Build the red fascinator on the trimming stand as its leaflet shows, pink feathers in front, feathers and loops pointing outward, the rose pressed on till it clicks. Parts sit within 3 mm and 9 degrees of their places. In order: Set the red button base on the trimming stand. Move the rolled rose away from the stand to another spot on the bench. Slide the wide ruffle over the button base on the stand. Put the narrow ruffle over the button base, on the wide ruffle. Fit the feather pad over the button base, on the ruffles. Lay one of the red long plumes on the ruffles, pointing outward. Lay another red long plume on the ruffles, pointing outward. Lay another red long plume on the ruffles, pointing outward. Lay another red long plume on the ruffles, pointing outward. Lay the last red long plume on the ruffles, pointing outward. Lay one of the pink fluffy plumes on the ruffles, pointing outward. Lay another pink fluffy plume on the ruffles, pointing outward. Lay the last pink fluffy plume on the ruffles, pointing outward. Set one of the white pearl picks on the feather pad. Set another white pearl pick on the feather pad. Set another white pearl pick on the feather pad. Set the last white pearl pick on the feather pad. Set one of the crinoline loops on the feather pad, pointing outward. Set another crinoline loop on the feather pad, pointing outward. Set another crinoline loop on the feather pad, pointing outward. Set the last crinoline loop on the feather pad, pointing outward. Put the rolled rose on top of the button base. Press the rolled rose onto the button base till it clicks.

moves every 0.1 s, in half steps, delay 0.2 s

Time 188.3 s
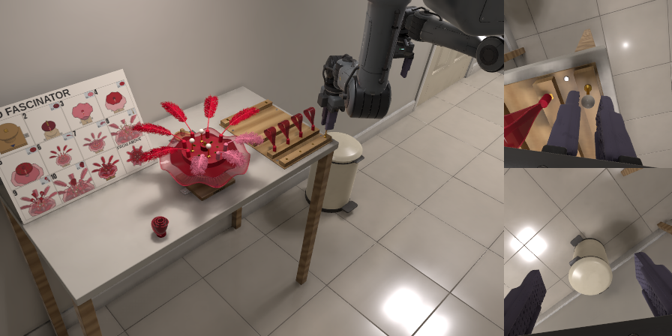C539 R633686621500600500403500476094e675622542 L573708567500600500532500405020e573628480

L500500500500500500497
L500500500
L500500500500500500497
hold
hold
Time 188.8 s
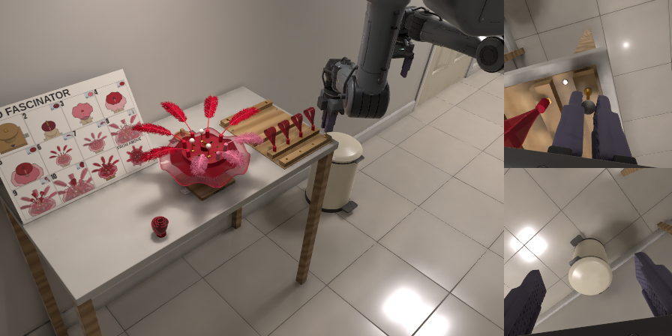C539 R633686621500600500403500476094e675622542 L573710567499600500532500405014e573628481

L500500500500500500496
L500500500500500500509e518498503
Le531498504
Le530498507
Le528498510
Le530496513
L500498500e527496512
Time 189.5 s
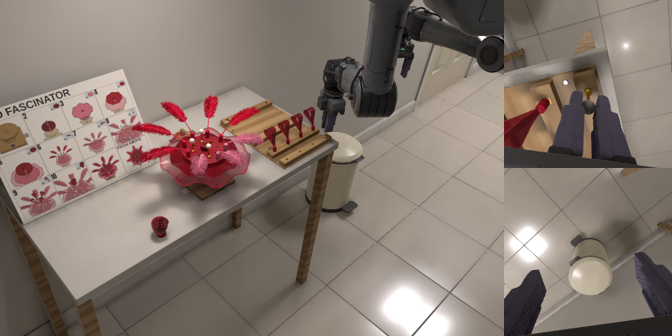C539 R633686621500600500403500476094e675622542 L573710567500600500532500405014e580627483

L500484500
L498470501502500499500
L491466497504504501500
L482466489505508503500
L463462478505516503500
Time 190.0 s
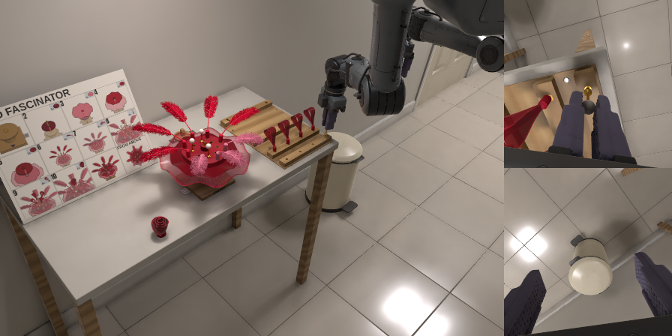C539 R633686622500600500403500476094e675622542 L573707567500600501532501405014e582627483

L442454466503526503500
L422448454502534506500
L413444447501538508500
L410444446501540508500
L410444446498540507500
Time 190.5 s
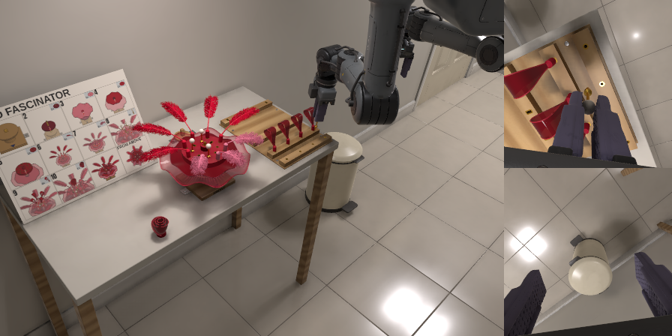C539 R633686621500600500403500476094e675622542 L560695560497600505513505401014e575627471

L410446446496540508500
L408446446497540509500
L408444446497540509500
L408444446497540509500
L408446446497540509500
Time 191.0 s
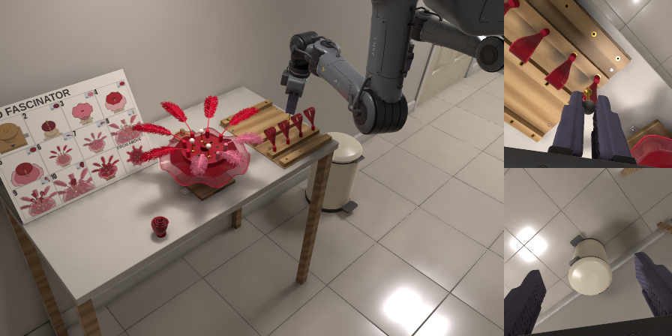C539 R633686621500600500403500476094e675622542 L532677543491599506470503405014e578623459

L408446446494538508500
L408446446494540508500
L406450447494542508500
L406462445492542507500
L405480443491540503500e458514556
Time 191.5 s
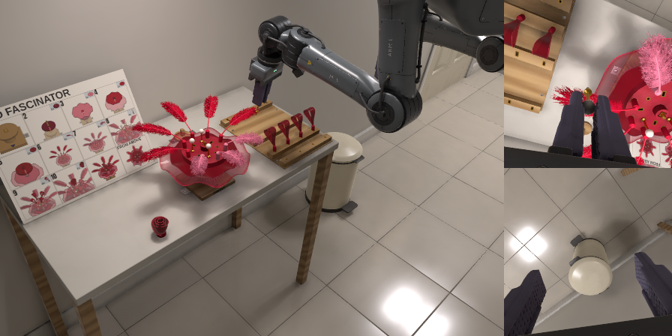C539 R633686621500600500403500476094e675622542 L510664529487599507439497421014e585625467

L416510450491536497500e452510552
L434542461491530491500e451506542
L458572474493520485500e458504527
L476586485495512485500
L492570494496506489500
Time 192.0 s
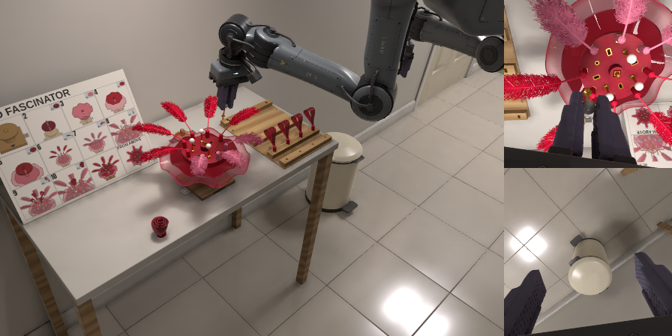C539 R633686621500600500403500476094e675622542 L487663514490599504415494447014e576628483

L499546498496502493500
L501522502
L500506500
hold
hold
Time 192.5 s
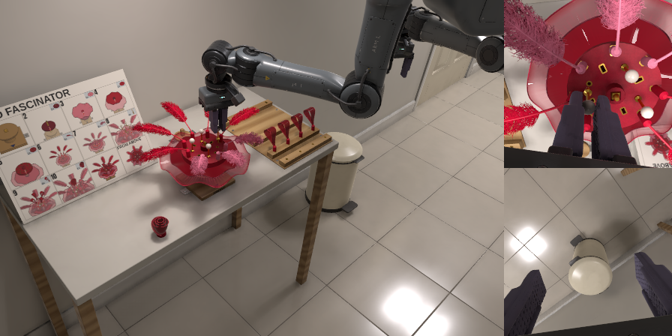C539 R633686621500600500403500476094e675622542 L484678512500600501412500452014e571628485

L498512501497500497500
L498526501492500494500
L499530498
L501526497
L502516499
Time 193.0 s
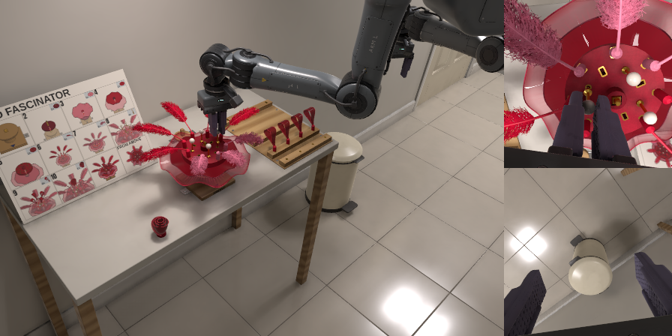C539 R633686621500600500403500476094e675622542 L484682512502600497412501452014e569628484

hold
hold
hold
L500500500499500498510
L498500501499500498509
L498498501
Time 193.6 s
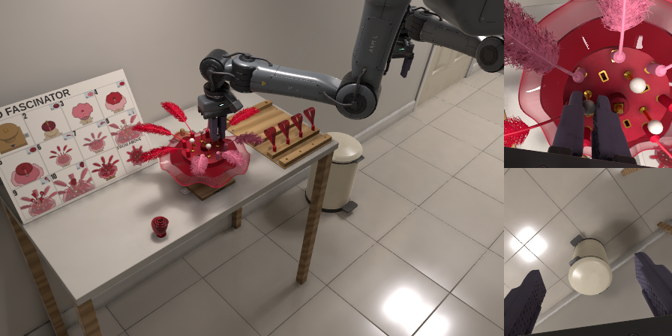C539 R633686621500600500403500476094e675622542 L484685512502600497412501452014e569628484

hold
hold
hold
hold
hold
